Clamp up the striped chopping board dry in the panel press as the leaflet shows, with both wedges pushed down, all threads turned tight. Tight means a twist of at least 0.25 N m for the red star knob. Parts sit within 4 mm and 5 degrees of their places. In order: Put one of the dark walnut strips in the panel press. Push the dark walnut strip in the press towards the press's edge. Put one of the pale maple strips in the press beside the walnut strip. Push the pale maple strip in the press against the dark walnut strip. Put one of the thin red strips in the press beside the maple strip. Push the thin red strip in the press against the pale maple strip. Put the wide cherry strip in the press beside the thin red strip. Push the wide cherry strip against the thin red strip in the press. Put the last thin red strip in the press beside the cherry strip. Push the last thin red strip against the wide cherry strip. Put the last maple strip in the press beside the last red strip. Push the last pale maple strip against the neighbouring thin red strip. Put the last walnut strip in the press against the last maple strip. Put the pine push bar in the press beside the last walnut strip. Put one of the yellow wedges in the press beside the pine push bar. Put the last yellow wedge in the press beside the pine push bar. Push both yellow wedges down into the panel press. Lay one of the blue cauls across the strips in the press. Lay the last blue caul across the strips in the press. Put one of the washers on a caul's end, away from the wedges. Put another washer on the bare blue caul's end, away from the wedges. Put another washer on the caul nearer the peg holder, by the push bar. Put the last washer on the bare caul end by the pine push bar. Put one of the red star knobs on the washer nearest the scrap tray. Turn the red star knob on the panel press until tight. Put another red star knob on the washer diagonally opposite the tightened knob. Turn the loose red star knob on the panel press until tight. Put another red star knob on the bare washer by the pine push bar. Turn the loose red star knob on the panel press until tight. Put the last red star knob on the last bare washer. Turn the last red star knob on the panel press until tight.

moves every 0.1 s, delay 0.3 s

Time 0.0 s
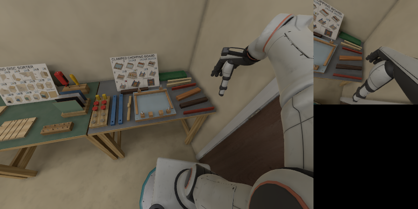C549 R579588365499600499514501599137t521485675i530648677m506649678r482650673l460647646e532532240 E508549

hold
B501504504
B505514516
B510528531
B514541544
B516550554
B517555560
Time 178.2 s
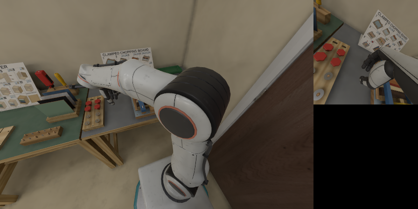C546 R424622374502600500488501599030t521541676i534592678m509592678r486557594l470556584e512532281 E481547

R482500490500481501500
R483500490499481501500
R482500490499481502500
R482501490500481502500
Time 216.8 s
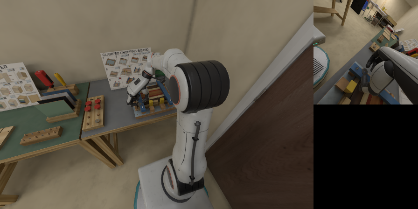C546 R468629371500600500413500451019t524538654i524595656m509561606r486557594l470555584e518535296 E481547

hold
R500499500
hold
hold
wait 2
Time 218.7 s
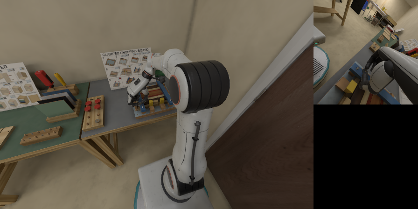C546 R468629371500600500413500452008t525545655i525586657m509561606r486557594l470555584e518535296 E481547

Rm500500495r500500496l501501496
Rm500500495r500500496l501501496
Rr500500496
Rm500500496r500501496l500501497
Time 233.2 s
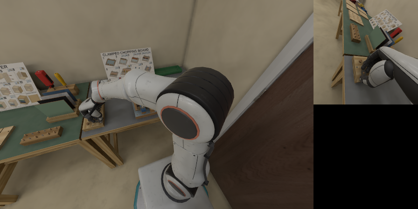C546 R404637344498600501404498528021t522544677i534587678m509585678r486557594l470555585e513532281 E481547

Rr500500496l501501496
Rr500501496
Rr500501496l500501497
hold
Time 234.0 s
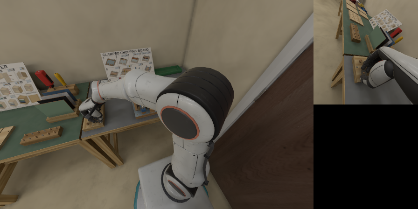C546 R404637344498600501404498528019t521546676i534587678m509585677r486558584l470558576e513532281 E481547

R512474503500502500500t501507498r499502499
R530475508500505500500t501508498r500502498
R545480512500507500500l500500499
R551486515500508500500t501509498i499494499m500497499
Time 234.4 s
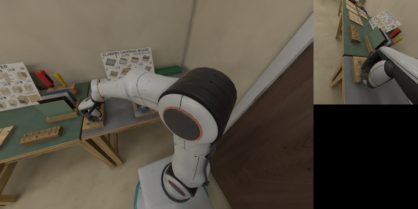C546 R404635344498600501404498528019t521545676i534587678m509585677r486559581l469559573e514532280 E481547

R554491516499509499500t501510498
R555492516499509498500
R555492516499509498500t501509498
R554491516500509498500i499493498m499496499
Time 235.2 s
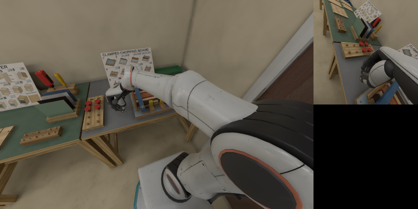C546 R443621356496600500413497549019t522546676i534587678m509585677r486561579l469559572e532532261 E481547

R555492516499509498500
R556492516499509498500
R555492516500509497500
R554491516500509497500
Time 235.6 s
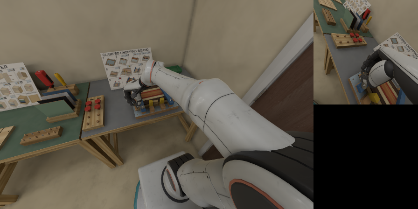C546 R466618363497600501421497561018t522546676i534587678m508584678r486561579l469559572e532534252 E481547

R555491516499509498500
R555492516499509498500
R554492516499509498500
R554492516499509498500
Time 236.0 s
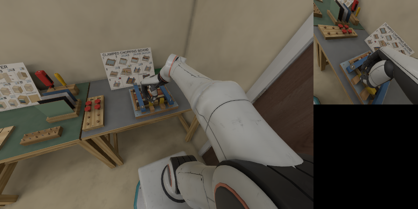C546 R489614370497600501429497571018t522546676i534587678m508584678r486561579l469559572e526534248 E481547

R546498514500508498500
R533509510500506498500
R519517505
R508521503500501498500
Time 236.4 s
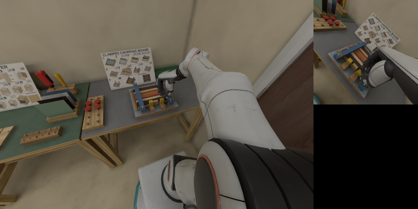C546 R509610376497600500438498579018t522546676i534587678m508584678r486561579l469559572e521533252 E481547

R502516501
R500507500
R500501499500500499500
hold
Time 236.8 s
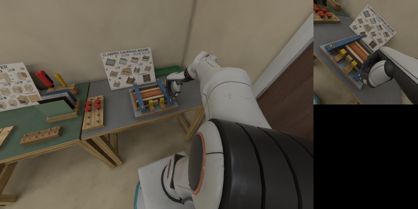C546 R521616379498600500444499583018t522546676i534587678m508584678r486561579l469559572e520532257 E481547

hold
hold
hold
hold
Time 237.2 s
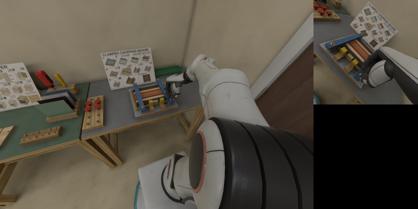C546 R521618379499600500444500583018t522546676i534587678m508584678r486561579l469559572e521532257 E481547

hold
hold
R499500500
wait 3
R501503500501500503500
R502506501502500506500
R502508501502500506500
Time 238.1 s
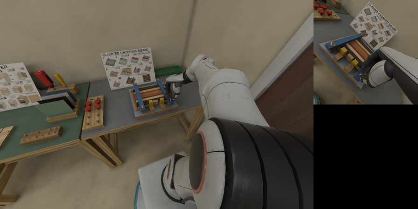C546 R521618379500600500444500583018t522546676i534587678m508584678r486561579l469559572e521532257 E481547

R502508501502500505500
R501507500
R500506500
R500505500
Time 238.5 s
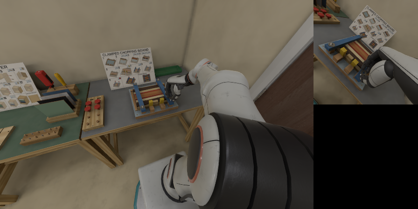C546 R521621380492600502444494583018t522546676i534587678m508584678r486561579l469559572e520532258 E481547

R500504500
R500503500t500509498i499492497m501498499
hold
hold
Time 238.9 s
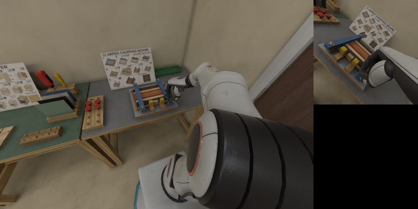C546 R521623380491600503444492583018t522546676i534587678m508584677r486561579l469559572e520532259 E481547

hold
hold
hold
R500503500
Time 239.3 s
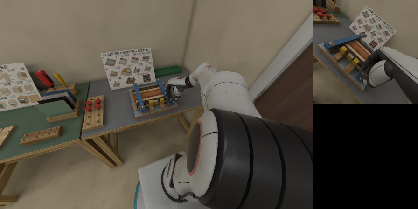C546 R521623380491600503444493583018t521546677i534586678m509584678r486561579l469559572e521532260 E481547

R500504500t500507498i499495498m500498499
Rt500502500i500498500m500499500
Rt500499500i500501500m500501500
R500504500t500498500i500501500m500501500
Rt500497500i500502500m500502500
Rt500496500i500502500m500503500
Rt500494501i500504500m500506500r500499502l500499502
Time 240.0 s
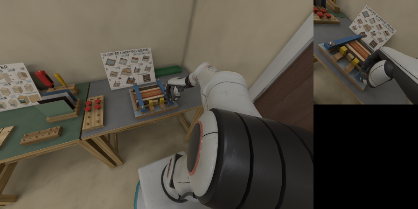C546 R521623380491600503445493583019t521546677i535587678m509585678r486561579l469559572e521532260 E481547

R500504499t500493501i499503500r500500505
Rt500492501r500498505l501498507
Rt500491501r500497509l501499504
Rt500490502i500501500l502497505
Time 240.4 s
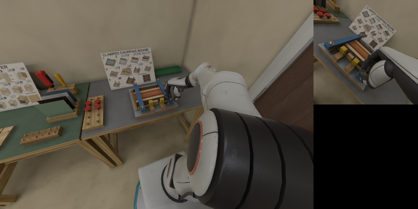C546 R521623380491600503444493583022t522545676i535589678m509588678r486561579l469559572e521532260 E481547

Rt500490502r500501505l502498504
Rt500490502r500500503l501498504
Rt500490502r500500503
Rl500500502
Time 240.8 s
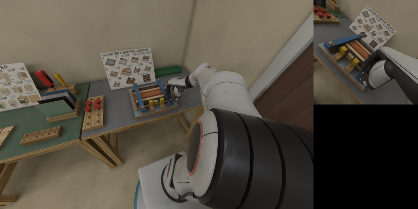C546 R521623380491600503444493583028t521543675i534592678m509592678r486557589l469556579e521532260 E481547

Rt500502500r500499502l500501502
Rt500506500m499501501
R501497500t500507499
R501490500m499502501
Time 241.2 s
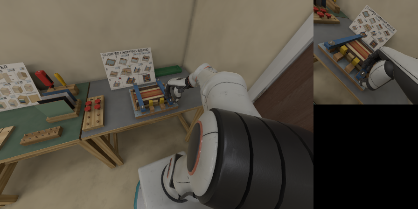C546 R521624380491600503444492583038t521533677i534593678m509592677r486558593l470554583e521532260 E481547

R500485500t500503499m500501500
R500485499
R500490500m501499500
R500495500
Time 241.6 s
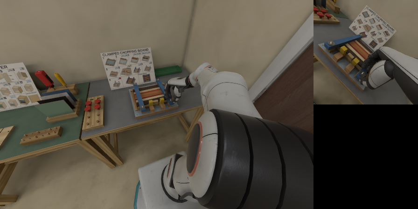C546 R521622380491600503444492583032t521540677i534593678m508593678r486557594l470555584e520532259 E481547

hold
hold
Rt500499500
Rt499493502i499508502m499495496
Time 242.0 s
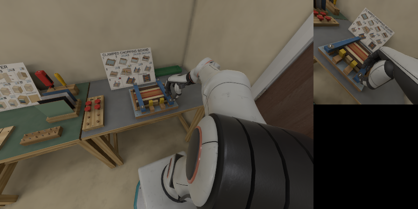C546 R521618380491600503444492583031t522541676i534593678m509593678r486557594l470555584e520532258 E481547

Rt499477504i496526504m498478479
Rt500460502i492543501m498470455
Rt501457498i492541497m500477439
Rt501466495i492529494
Ri495514496
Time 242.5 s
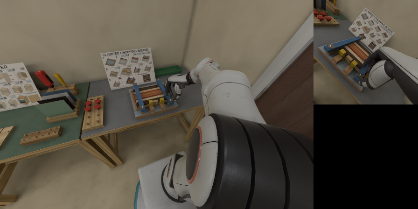C546 R521618380491600503444492583040t521532679i533603681m508584671r486557594l470555584e520532258 E481547

Rt500492498m501500493
Rm501501495
hold
R500497500m500501498
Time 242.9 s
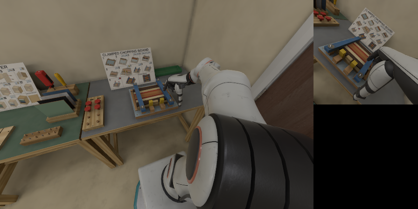C546 R521618380491600503444492583096t521487676i523647677m508561611r486557594l470555584e520532258 E481547

R500487500
R495478500500499500500t500503501i500497501
R478480498500498500500t500508502i500492502
R461489497500497499500t500511501i500489501
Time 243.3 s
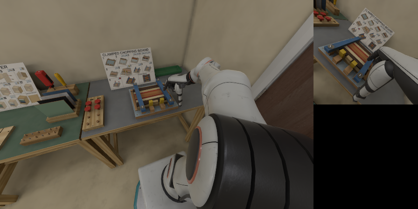C546 R521617380491600503444492583100t521484675i522649676m509562606r486557594l470555584e520532258 E481547

R451499497500496499500t500511501i500489501
R447504497500496500500t500510500i500489500
R444506496500496500500t500510500i500488500
R444506496500495500500t500510500i500489500
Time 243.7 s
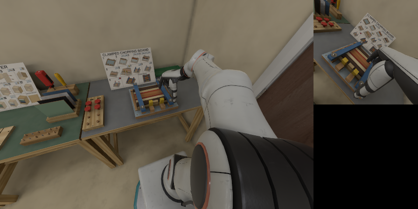C546 R510610379492600503442493581085t522494677i522638678m509562606r486557594l470555584e521533254 E481547

R445506496500495500500t500510500i500489500
R446506496501496500500t500510500i500488500
R445506496501496501500t500509500i500488500
R445507496500496501500t500509500i500488500
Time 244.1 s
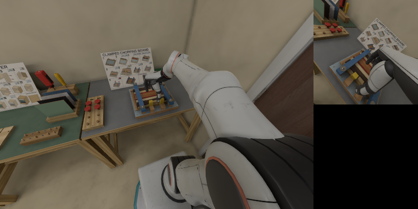C546 R487613378494600501436496577066t522506677i522624678m509562606r486557594l470555584e526533253 E481547

R445507496500495501500t500509500i500488500
R445506496501495501500t500509500i500494500
R445506496501496501500t500510500i500495500
R445506496500496501500t500510500i499496500
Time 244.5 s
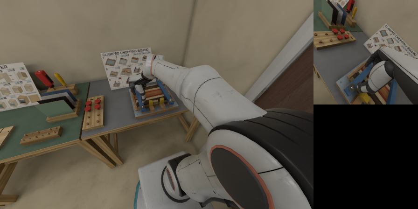C546 R463616376496600500432497573046t521518677i522609678m509562606r486557594l470555584e529532259 E481547

R446506496500495501500t500501499i500494499m500500499r500500499
R446507496500495500500t500501500i500498500
R446506496501496500500t500502500i500498500
R446506496501496501500t500507499i500496499m500500499r500500499l501500499
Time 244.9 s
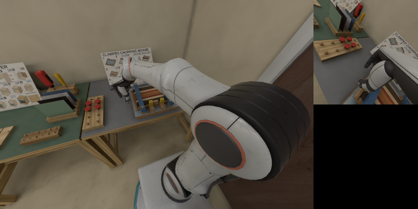C546 R440619374498600500427498568031t521530677i522602678m509562606r486557594l470555584e526531270 E481547

R445506496500496501500t500503500i499500500m500500501r500500501l501500500
R447507496500496501500r500500501
R449506496500496501500l500500501
R456507497500496501500
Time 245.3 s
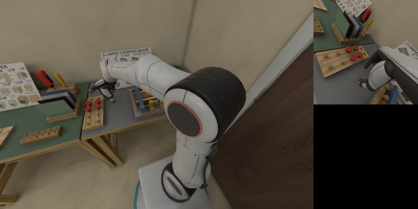C546 R417621372500600500423500564026t522533676i522598678m509562604r486557593l470555584e516532281 E481547

R471510498
R486512499
hold
R500502499
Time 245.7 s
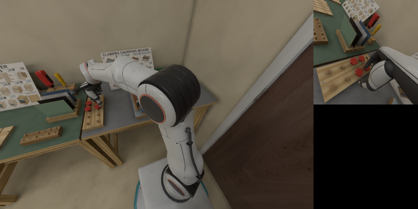C546 R396625371501600499419501559028t521532677i521601678m509562605r486557594l470555585e504535290 E481547

hold
hold
hold
hold
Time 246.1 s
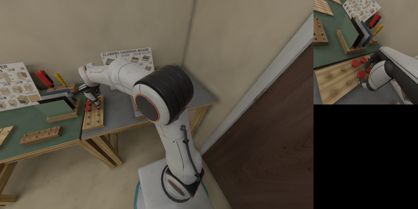C546 R394627371500600500419500559028t521532677i521601678m509562605r486557594l470555585e501537292 E481547

R502498500
hold
hold
hold
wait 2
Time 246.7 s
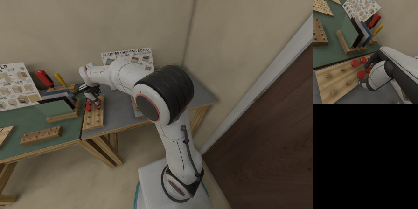C546 R394627371500600500419500559028t521532677i521601678m509562605r486557594l470555585e501536292 E481547

hold
R502506499500499500500
R503513499501499500500
R502514500
R501509500t500504500i500497500
R501505500500500500500t500506500i500491500
R501502499t500506500i500493500
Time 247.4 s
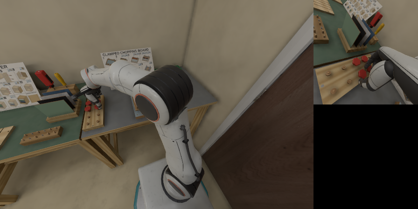C546 R395631371500600500419500558028t521532677i521601678m509562605r486557594l470555585e501537292 E481547

R501500499t500505500i500494500
Rt500501500i500498500
Rt500504499i500494499m500500499r500500499l500500499
Rt500508498i501490498m500500496r500500496l501501497
